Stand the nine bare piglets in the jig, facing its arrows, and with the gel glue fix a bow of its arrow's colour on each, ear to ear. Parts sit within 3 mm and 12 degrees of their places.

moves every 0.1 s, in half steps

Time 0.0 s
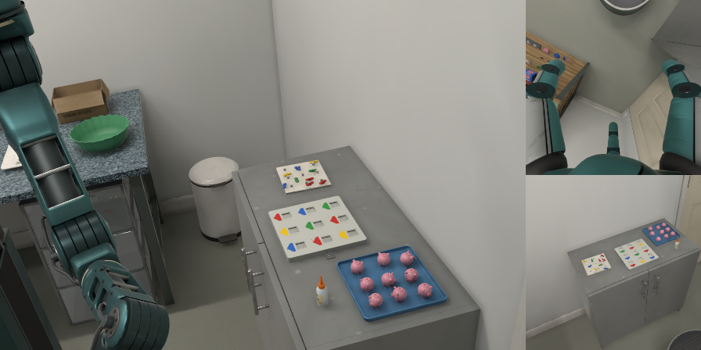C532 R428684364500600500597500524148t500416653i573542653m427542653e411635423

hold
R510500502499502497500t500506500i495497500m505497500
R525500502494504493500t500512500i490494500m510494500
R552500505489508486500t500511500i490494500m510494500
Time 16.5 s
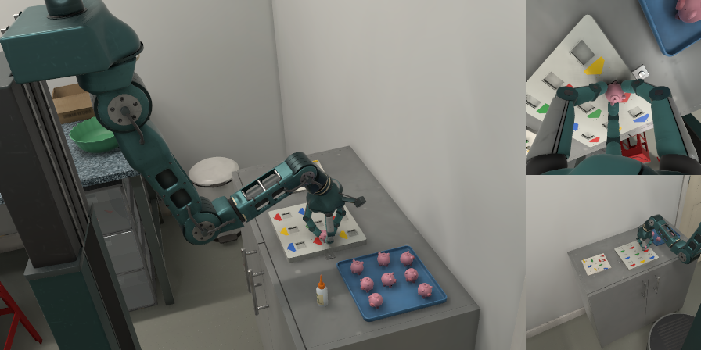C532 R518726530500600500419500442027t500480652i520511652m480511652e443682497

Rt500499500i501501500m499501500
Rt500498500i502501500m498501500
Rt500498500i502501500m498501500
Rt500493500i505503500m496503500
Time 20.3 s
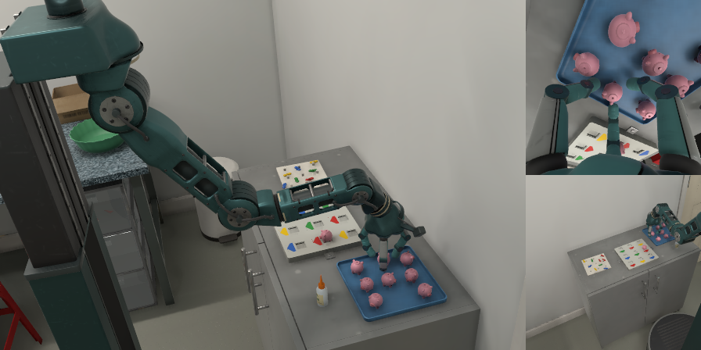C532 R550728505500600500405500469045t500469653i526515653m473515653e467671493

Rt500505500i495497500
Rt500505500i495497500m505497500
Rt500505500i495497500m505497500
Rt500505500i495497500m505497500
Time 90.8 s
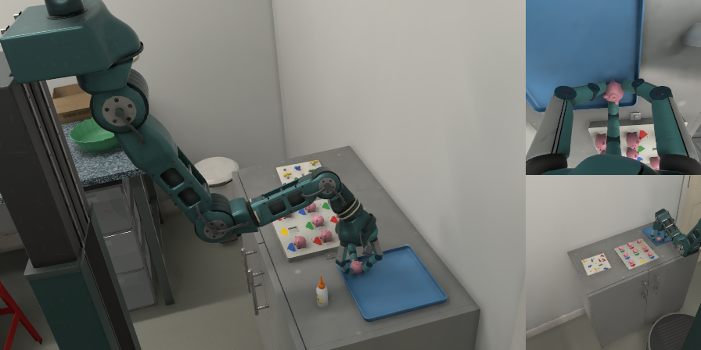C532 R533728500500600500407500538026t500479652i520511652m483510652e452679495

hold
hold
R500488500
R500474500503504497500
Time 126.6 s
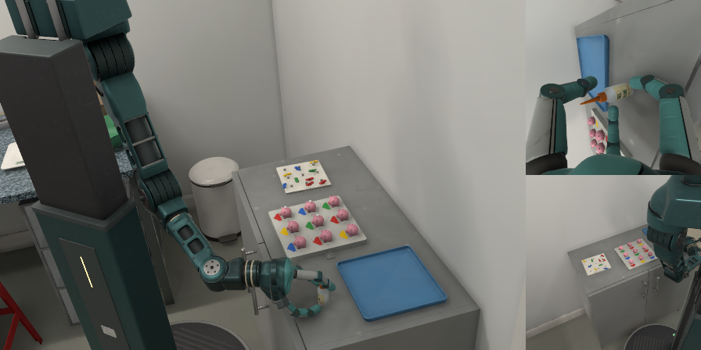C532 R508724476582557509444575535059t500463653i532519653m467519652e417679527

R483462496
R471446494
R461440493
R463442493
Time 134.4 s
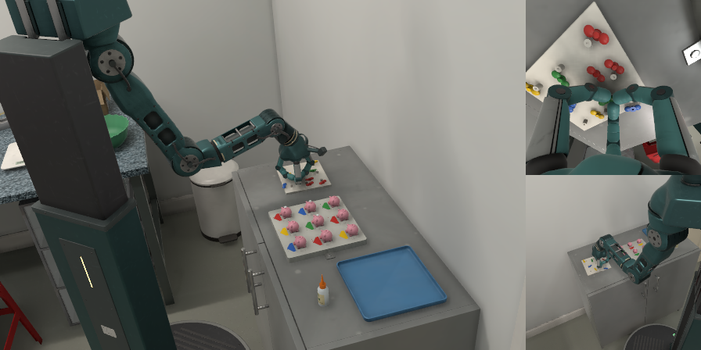C532 R502731605501600501418502443007t500487636i507504634m489507636e426680568

R499442480508504483500t500501500i500500501m503499499
R503430461507508479500
R507440432506514483500
R512458410503518492500t500503499i498499499m504498498
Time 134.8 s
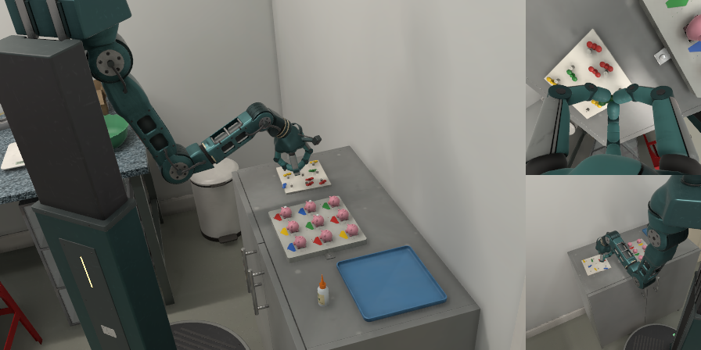C532 R503718597515599505416515448007t500487636i508504635m489506636e420682563

R516480397500522498500m504498497
R518494395498524502500m505497497
R518500393497524506500t500503498
R518500393497524508500
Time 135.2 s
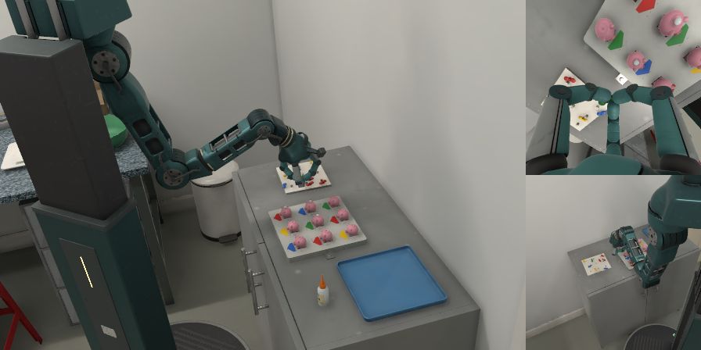C532 R506715575515599503408515463006t500487636i507504635m489507636e420683558

R516502393497524508500
R516502395497524510500
R516506407500522512500
R514512423500518512500
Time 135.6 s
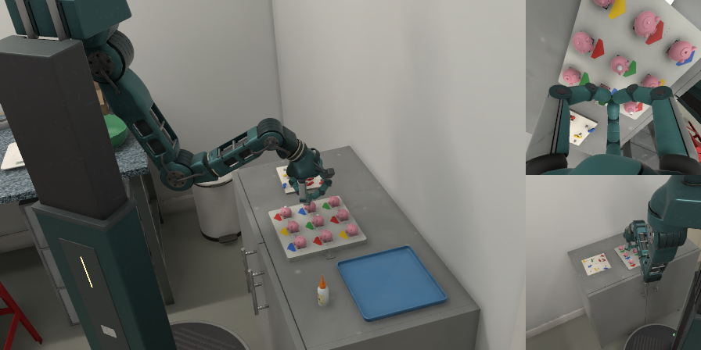C532 R510716553507600500402507479006t500487636i507504635m489507636e426681553

R509516450500510512500
R504514473499504510500
R501508492
R500504498
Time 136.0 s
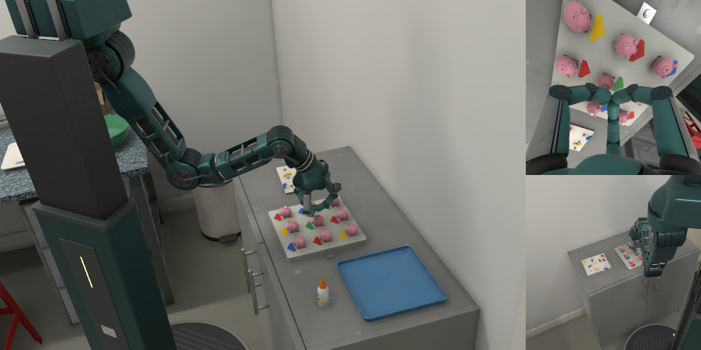C532 R511719545500600500401500484006t500487636i507504635m489507636e430679551

hold
hold
R499492494500498500500
R500484484500492500500
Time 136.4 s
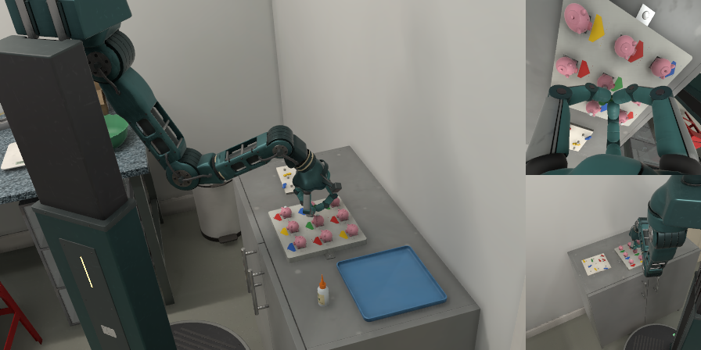C532 R511718544500600500402500483006t500487636i507504635m489507636e430679551

R498484458500482500500
R497488432500472500500
R494494414500464500500
R493498406500460500500
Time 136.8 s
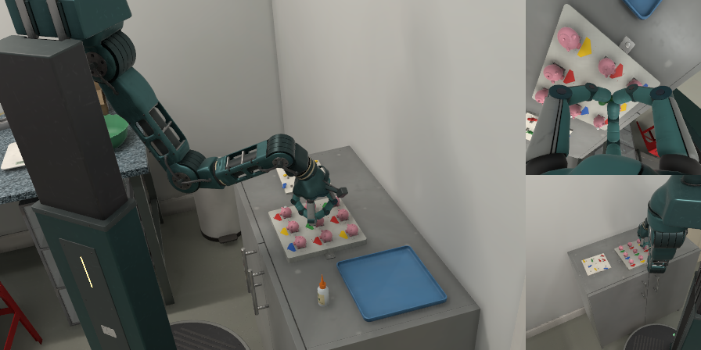C532 R510716530500600500408500462006t500487636i507504635m489507636e433677544

R495500402500460500500
R495504402500460500500
R495518406500460500500
R494534414498460500500i499500500m505497496
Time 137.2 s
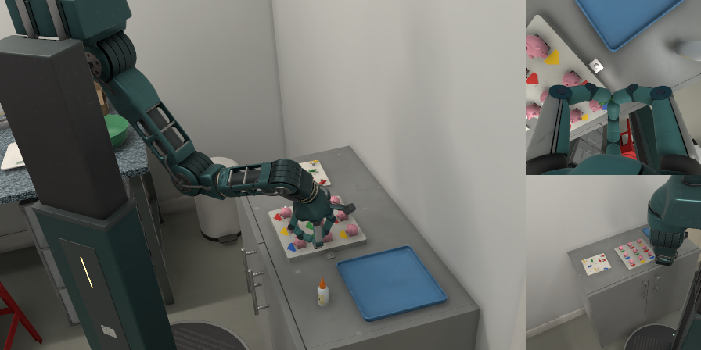C532 R509719509500600501423500436006t500487636i507504635m489507636e438672532

R495552434498462500500
R498564458500466500500
R499564480500474500500
R499554494498484500500
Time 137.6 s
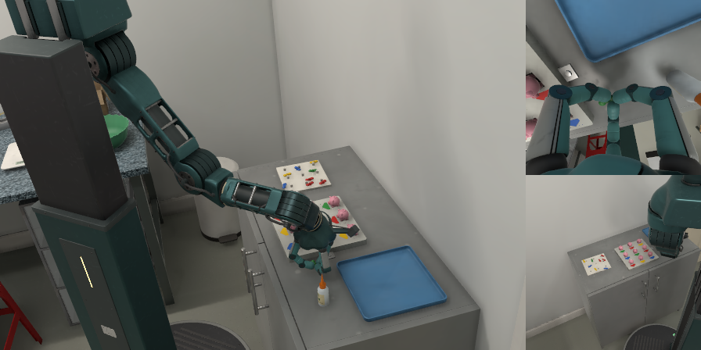C532 R508731502500600501439500421006t500487636i507504635m489507636e443666524

R498536498
R500522500m504497497
R500510500500500498500t500501500m501499499
Rt500499500i501500500m499500500
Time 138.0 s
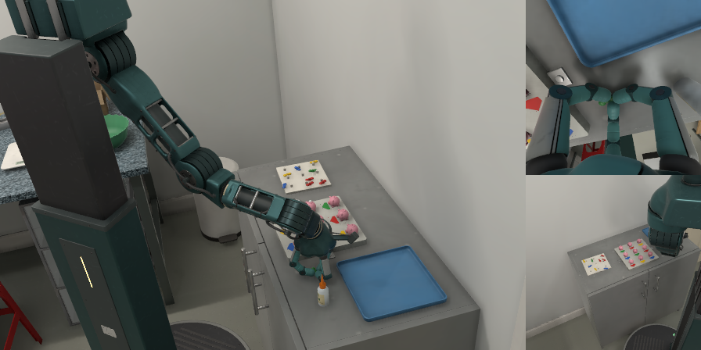C532 R508736501500600500440500420007t500487636i507504635m489507636e444665524

Rt500498500i501501500m499501500
Rt500497500i502501500m498501500
Rt500495500i507504500m496503500
Ri508505501
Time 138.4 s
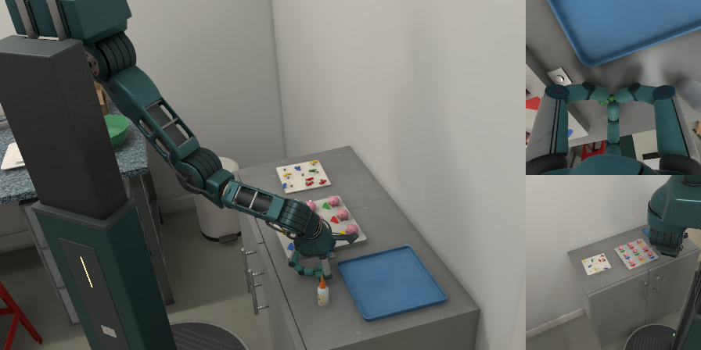C532 R508735501500600500440500420015t500483636i511507635m486508636e444665524

hold
hold
hold
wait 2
R500490500
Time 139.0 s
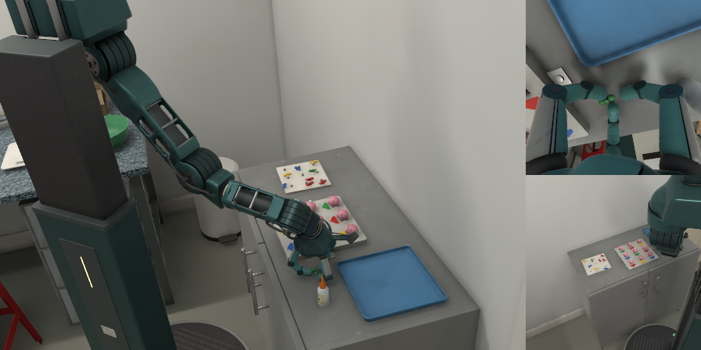C532 R508735501500600500440500420021t500481636i516509636m484509636e444665524

R500484500500502500500
R496484503500518500500
R493488507500536500500
R491492509500552500500
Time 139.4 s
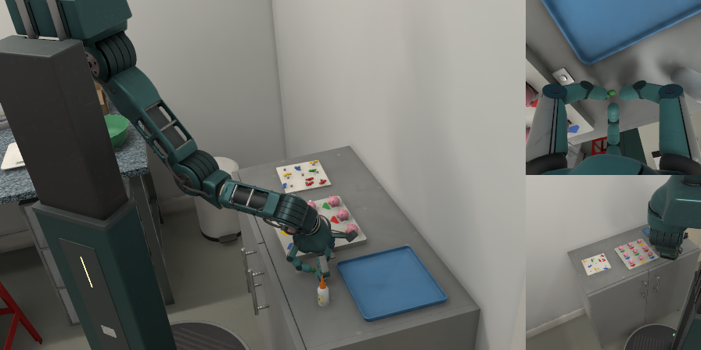C532 R507732502500600500430500429021t500481636i516509636m484509636e441668526

R491494509500560500500
R493496509500550500500
R497496506500534500500
R498498502500518500500
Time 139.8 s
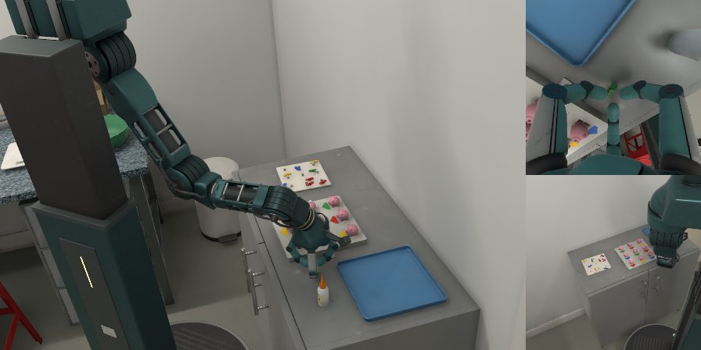C532 R506731504500600500410500457021t500481636i516509636m484509636e435674532

hold
hold
hold
R500506500500498500500
R502512498500496500500
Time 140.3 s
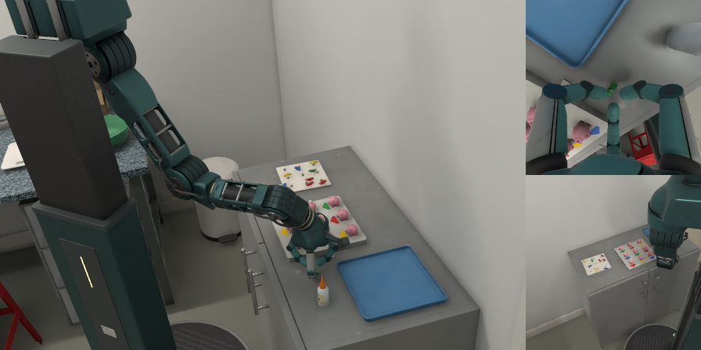C532 R506732504500600500409500459021t500481636i516509636m484509636e434674532

R502516498
R500518500
R498518502
R500514500
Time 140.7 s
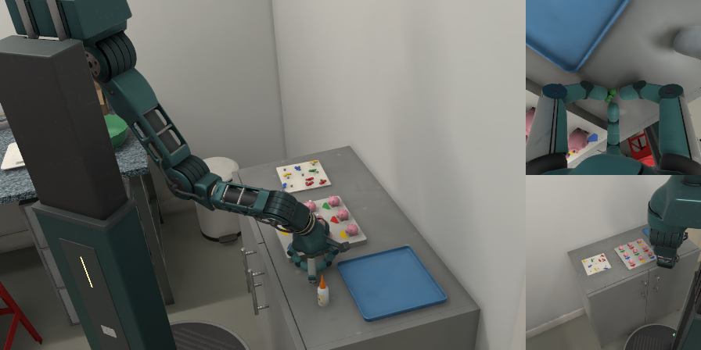C532 R506735503500600500409500458021t500481636i516509636m484509636e435674532

hold
hold
hold
Rt500505501i496498501m504498501
R498504500
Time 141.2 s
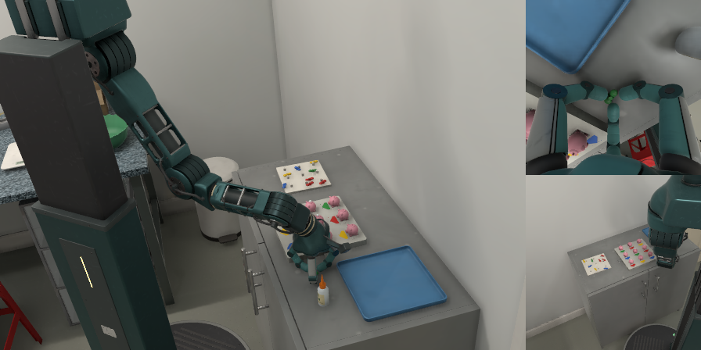C532 R506736503500600500409500458019t500483636i515509636m485509636e435673531

Rt500505500i496498500m504498500
Rt500504500i496497500m504497500
Rt500500499i499499499m501499499
Rt500501498i497498498m503498498
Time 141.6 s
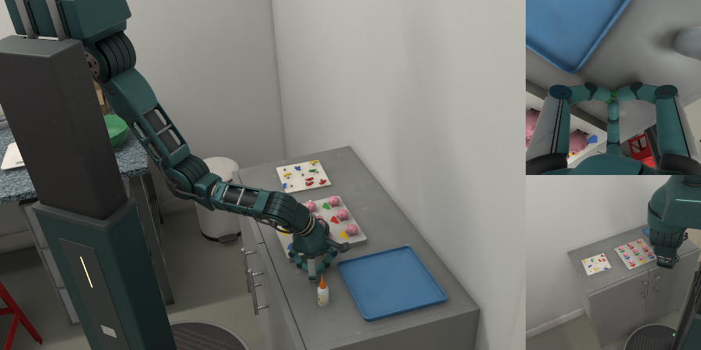C532 R506735503500600500409500458012t500486637i513507637m487507637e435673531

hold
Ri498499499m501499499
hold
hold
R498494502
